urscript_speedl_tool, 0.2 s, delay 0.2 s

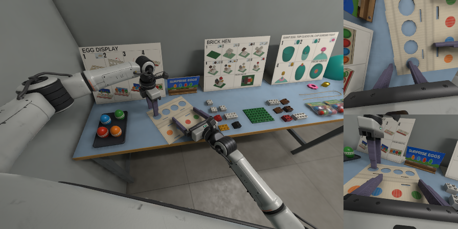R 72 476 398, -50 27 82, 85 0 52, 128. L -104 480 433, 0 100 0, 56 0 -83, 56. Base. Head 10 50. Camera 493, 0 77 64, 100 0 0

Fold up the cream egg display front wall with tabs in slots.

speedl(in_tool([0.000, 0.000, 0.000, 0.00, 0.00, 0.00]), a=5) # right
rq_move(1) # right
speedl(in_tool([-0.002, 0.027, -0.003, 0.00, 0.00, 0.00]), a=5) # left
rq_move(144) # left
set_base([0.000, 0.000, 0.00])
set_head([0.00, 0.00])
